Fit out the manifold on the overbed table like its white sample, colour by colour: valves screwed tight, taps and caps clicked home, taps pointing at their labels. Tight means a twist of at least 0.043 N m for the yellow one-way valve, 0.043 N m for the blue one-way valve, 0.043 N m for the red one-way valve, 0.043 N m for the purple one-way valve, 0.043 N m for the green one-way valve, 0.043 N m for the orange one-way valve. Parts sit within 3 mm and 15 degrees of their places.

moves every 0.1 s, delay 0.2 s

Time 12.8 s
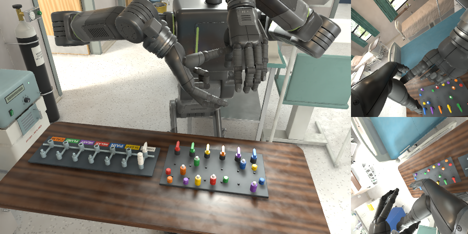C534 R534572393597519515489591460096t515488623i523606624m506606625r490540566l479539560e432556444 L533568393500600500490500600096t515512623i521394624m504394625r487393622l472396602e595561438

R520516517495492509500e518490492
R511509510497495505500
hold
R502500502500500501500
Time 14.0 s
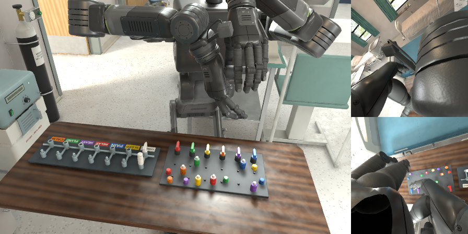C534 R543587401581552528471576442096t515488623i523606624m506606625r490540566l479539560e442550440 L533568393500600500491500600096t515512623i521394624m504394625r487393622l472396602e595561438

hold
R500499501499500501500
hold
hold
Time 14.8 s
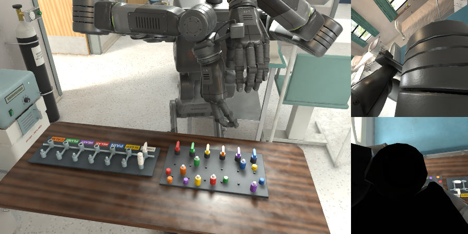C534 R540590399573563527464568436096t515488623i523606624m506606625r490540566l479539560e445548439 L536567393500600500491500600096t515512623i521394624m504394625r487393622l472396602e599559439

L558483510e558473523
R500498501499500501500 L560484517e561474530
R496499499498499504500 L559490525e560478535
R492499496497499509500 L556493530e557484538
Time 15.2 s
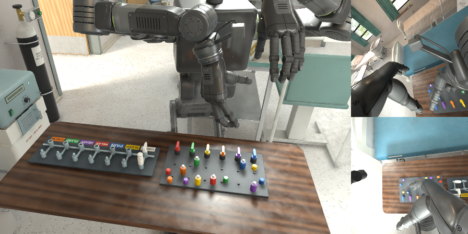C534 R541590399573563527464568436096t515488623i523606624m506606625r490540566l479539560e445549439 L553562395500600500491500600096t515512623i521394624m504394625r487393622l472396602e614552444

R486498492494498514500 L553496535e553490540
R482498489492497520500 L551498539
R476499486490496525500 L549501542
R473498483488496529500 L548501542
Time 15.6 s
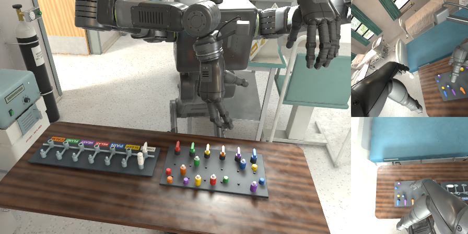C534 R535591396560576524455556431096t515488623i523606624m506606625r490540566l479539560e448545440 L577560408500600500490500600096t515512623i521394624m504394625r487393622l472396602e641545462

R471499482486496530500 L547502542
R471500483486496529500 L546501542
R474500486487496526500 L544501541
R478501489489496522500 L540500538e527513544
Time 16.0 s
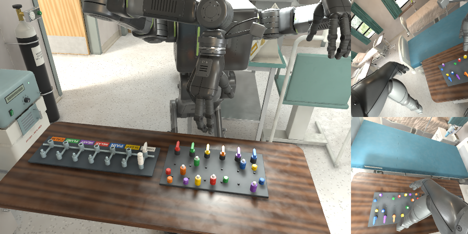C534 R523592388525596511444524421096t515488623i523606624m506606625r490540566l479539560e455537441 L596561424500600500490500600096t515512623i521394624m504394625r487393622l472396602e657552477

R485500492492497516500 L531500529
R488500494495499510500 L521500520
R493500497497500505500 L509500510
R496500499 L502499504
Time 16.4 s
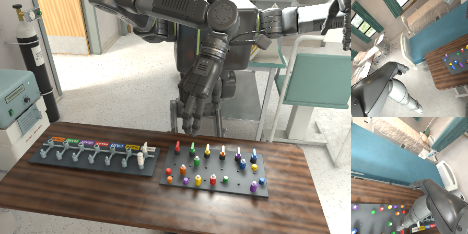C534 R516592384502600501444502417096t515488623i523606624m506606625r490540566l479539560e459534441 L609562436499600500491500600096t515512623i521394624m504394625r487393622l472396602e665557491

hold
hold
hold
hold
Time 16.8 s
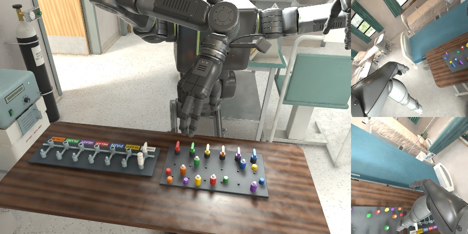C534 R515592384500600500444500417096t515488623i523606624m506606625r490540566l479539560e459534441 L610562437500600500491500600096t515512623i521394624m504394625r487393622l472396602e666557492

hold
R497500501 L498498501
L497497501
hold
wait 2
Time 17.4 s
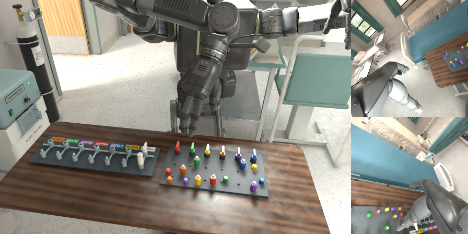C534 R515592384500600500444500417096t515488623i523606624m506606625r490540566l479539560e459534441 L610562437500600500491500600096t515512623i521394624m504394625r487393622l472396602e666557492

R499502501500497500500t500502501i500495501m500498500
R499505501500495500500t500507501i500489501m500492500
R498508501500492500500t500511501i500486501m500488500
R498510501500490500500t500512501i501488500m500488500e491504501
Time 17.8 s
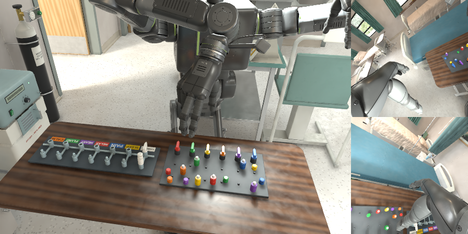C534 R515593384500600500445500416096t515489623i523602625m506605625r490540566l479539560e458534441 L610562437500600500491500600096t515512623i521394624m504394625r487393622l472396602e666557492

R498513501500487500500t500512500i501489500m500488500e489505501
R499516501500484500500t500512500i500489500m500488500e486507501
R500518501500482499500t500512500i500488500m500488500
R499521500500480499500t500512500i500488500m500488500
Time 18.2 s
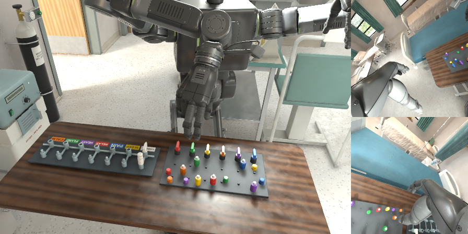C534 R515599384500600500461500408064t515506624i524583626m506587625r490540566l479539560e454537441 L610561437500600500491500600096t515512623i521394624m504394625r487393622l472396602e666557492

R499523500500478500500t500510500i500495500m500488500
R499525501500476500500t500509500i500495500m500495500
R499526501500476500500t500503500m500495500 L499499501
R499525501500476499500t500503500
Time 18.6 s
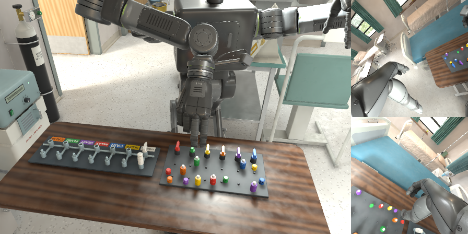C534 R515606384500600500485500401040t515518625i524574626m506574625r490540566l479539560e448541441 L610561437500600500491500600096t515512623i521394624m504394625r487393622l472396602e666557492

R499525501499476499500t500503499i500497499m500497499
R499525501499478499500t501514497i499493498m500493498r500501498l500500498
R499525501500484500500t500502500i500499500m500499500r500501500l501500500
R500524501500492500500t499498501i500502501m500502501e498511497
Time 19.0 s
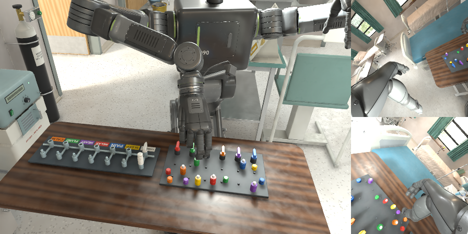C534 R515616384500600500517500401031t515523624i524569625m506570625r490540566l479539560e441549441 L610562437500600500491500600096t515512623i521394624m504394625r487393622l472396602e666557492

R500524501t499494501r500500501l500500501e502508496
R500522501i500502500
R500519501
R499516500
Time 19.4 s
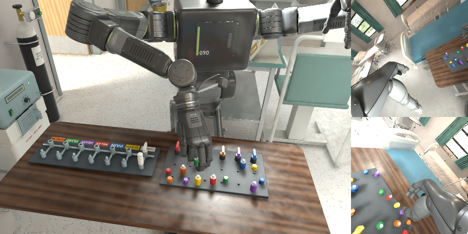C534 R515627384500600500527500404032t515524624i524570625m506570625r490540566l479539560e440554440 L610562437500600500490500600096t515512623i521394624m504394625r487393622l472396602e666557492

R499514501
R499511501
R500507501
R500505500
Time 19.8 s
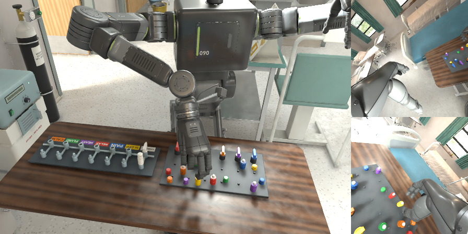C534 R515633384500600500527500404032t515523624i524570625m506570625r490540566l478539560e440558439 L610561437500600500491500600096t515512623i521394624m504394625r487393622l472396602e666557492

hold
R499500501
hold
hold
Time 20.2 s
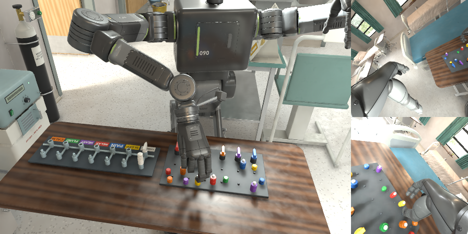C534 R515635384500600500527500404032t515523624i524570625m506570625r490540566l478539560e440559438 L610562437500600500491500600096t515512623i521394624m504394625r487393622l472396602e666557492

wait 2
R499505500t500503500i500498500m500497500
R500511500t500505500i500496500m500495500
R500517500i500496500m500495500
R500516501t500504500i500496500m500495500
R499513501t500503500i500496500m500495500
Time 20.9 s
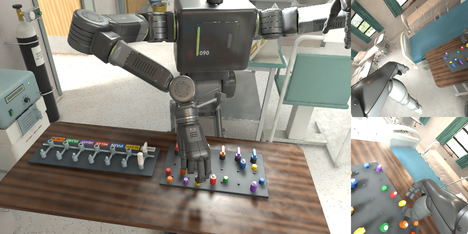C534 R515638384500600500527500404026t515527624i524568625m506567625r490540566l478539560e441561437 L610562437500600500491500600096t515512623i521394624m504394625r487393622l472396602e666557492

R499508501t500503500i500496500m500495500
Rt500503500i500495500m500495500
R500500501t500503500i500495500m500495500
Rt500504500i500495500m500495500
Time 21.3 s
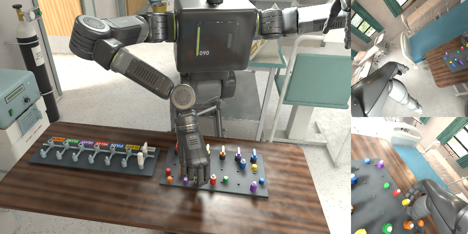C534 R515642383500600500527500404016t515530624i524563625m506561625r490540566l478539560e441563437 L610562437500600500491500600096t515512623i521394624m504394625r487393622l472396602e666557492

Rt500504500i500495500m500495500
Rt500499500i500499500m500494500
R499498501t501506498i499497499m500497498
R499489501t501513496i499495498m500496497r500500497l501500497
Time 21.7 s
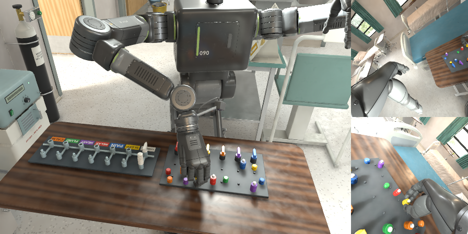C534 R515642384500600500527500404010t515532625i524558626m506556626r490540566l478539560e441563437 L610562437500600500491500600096t515512623i521394624m504394625r487393622l472396602e666557492

R498476501t501514496
R491460503i499494498m500495497r500500497
R480453507r500500497l501500498e479475520
R461461512500501500500l501500498e464481530
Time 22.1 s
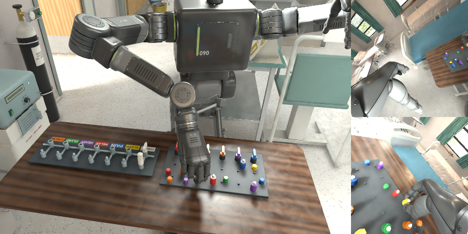C534 R515637384500600500527500404008t515534624i524558626m506556625r490540563l479539557e439559439 L610562437500600500491500600096t515512623i521394624m504394625r487393622l472396602e666557492

R445478517500503500500t501512496i498493497m499494497r500500497l500500498e453494538
R434492520t501514496i498492497m499493497r500500497l500500498e447506545
R432497521501503500500t501516495l500500498e449512549
R434499521501503500500i499491497m500492497r500501497l500501498e452522552
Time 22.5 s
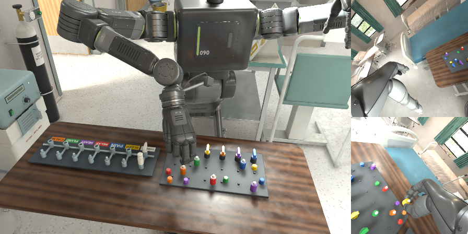C534 R503625387500600499526499403008t515534624i524558625m506555625r490540561l479539555e429555448 L610562437500600500491500600096t515512623i521394624m504394625r487393622l472396602e666557492

R435501521500503500500l500501498e457529555
R439508520500503500500t502516495
R446514517t502513496i498492498m499494497r499501499l500501499
R464519511t502511497i498494498m499495497
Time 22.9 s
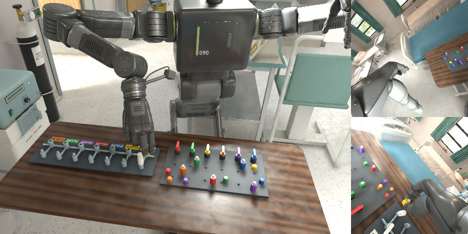C534 R477624395501600499522499402007t515534624i525558625m507555625r490541557l479540552e410562468 L610561437500600500491500600096t515512623i521394624m504394625r487393622l472396602e666557492

R482521506r500501499l500501499
R496515502i498493497r500502499
R500506500500501501500m500496498
hold
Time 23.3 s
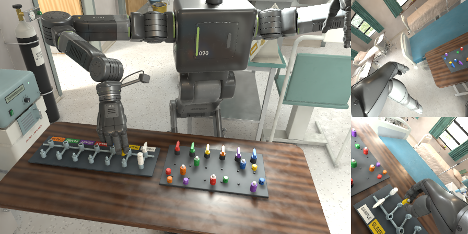C534 R461632401501600500520500402007t515534624i524558626m506554625r490542556l478542551e402571481 L609561438500600500491500600096t515512623i521394624m504394625r487393622l472396602e666557492

hold
hold
hold
hold
R501499498
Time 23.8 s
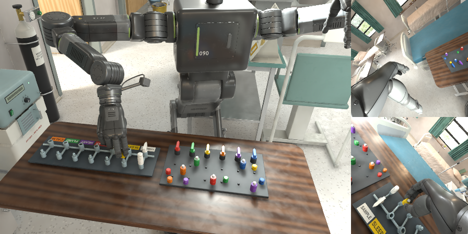C534 R461633401500600500519500402007t515534624i524558625m506554625r490543556l478542551e402571481 L610561437500600500491500600096t515512623i521394624m504394625r487393622l472396602e666557491

hold
R501499499
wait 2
R500502500
R500505500
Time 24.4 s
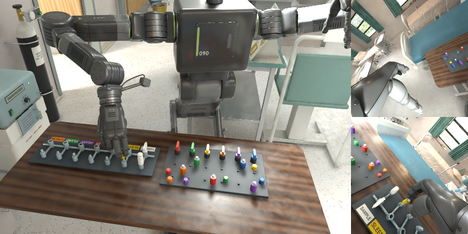C534 R461633400500600500519500402007t515534624i524558625m506554625r490543556l478542551e403571481 L610561437500600500491500600096t515512623i521394624m504394625r487393622l472396602e666557491

R500507500
R500507500
R500506500
R500505500500503500500
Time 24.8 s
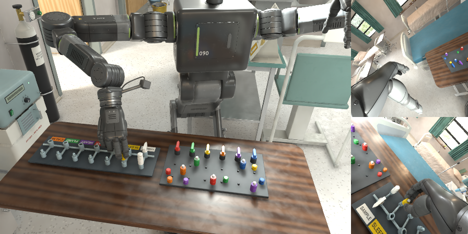C534 R461635400500600500519500402007t515534624i524558625m506554625r490543556l478542551e403571480 L610561437500600500491500600096t515512623i521394624m504394625r487393622l472396602e666557492

R500503500500519500500e503505492 Le500499500
R500501500500536500500t502513496
R501501500500551500500t502515495i498492497
R501501500500559500500t502516494i498491497m500495498
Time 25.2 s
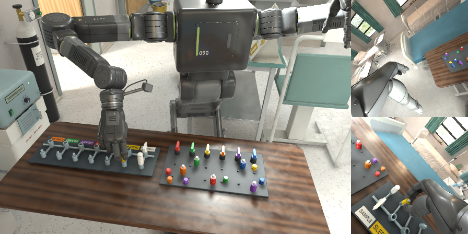C534 R461636400500600500505500400007t515534624i524558625m506554625r490543556l478542551e403572479 L609561438500600500491500600096t515512623i521394624m504394625r487393622l472396602e666557491

R501501500500564500500t502517494m500494498
R501501499500565500500e538492445
R501501499500565501500t503517494
R501501499501564501500e540494456
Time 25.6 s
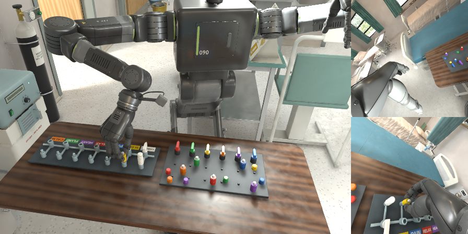C534 R461637401501600500427500432007t514534624i524557625m506554625r490543556l478542551e414570459 L610561437500600500491500600096t515512623i521394624m504394625r487393622l472396602e666557492

R501501499501565501500e542487461
R500501499501564500500e539482469
R500501499500565501500e534484475
R500501499500565500500
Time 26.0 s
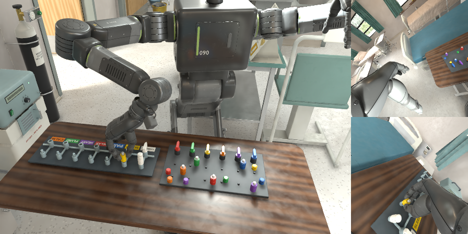C534 R462637401500600500400500510006t514534624i524557625m506555625r490543556l478542551e429566444 L610561437500600500491500600096t515512623i521394624m504394625r487393622l472396602e666557491

R500501499500565500500e516506488 L499500500
R499501499500565500500t505516494m499493496
R499501499500565500500
R498501499500565500500
